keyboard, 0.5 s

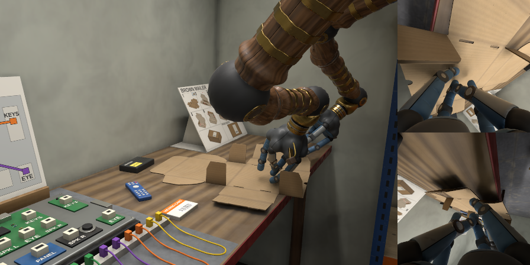R 376 328 1243, -76 64 -14, -3 -25 -97, 0, tips 0 29 160, 30 4 189, -1 37 190, -32 4 190. L 229 363 1044, -31 86 40, -78 1 -62, 0, tips 0 -25 162, 25 -4 187, -1 -34 190, -32 -4 189. Base. Camera 401, 0 22 98, 100 -1 0

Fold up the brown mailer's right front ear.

R> r3 s2 index 1 1 0 L> index 1 -1 1
